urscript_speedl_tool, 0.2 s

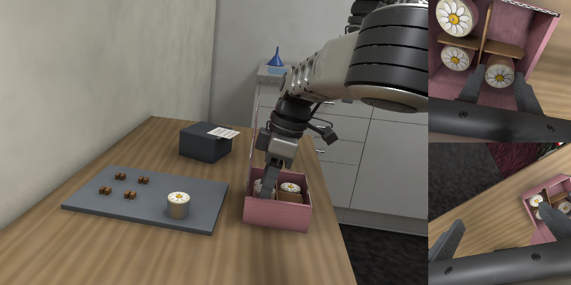R 304 131 724, 0 100 0, -43 0 -90, 110. L 125 309 602, -17 99 3, -17 0 -99, 43. Base. Camera 374, 3 35 94, 100 -7 0

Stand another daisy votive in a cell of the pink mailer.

speedl(in_tool([0.000, 0.000, 0.000, 0.00, 0.00, 0.00]), a=5) # right
rq_move(0) # right
speedl(in_tool([0.014, 0.004, 0.068, 0.00, 0.00, 0.00]), a=5) # left
rq_move(161) # left
set_base([0.000, 0.000, 0.00])
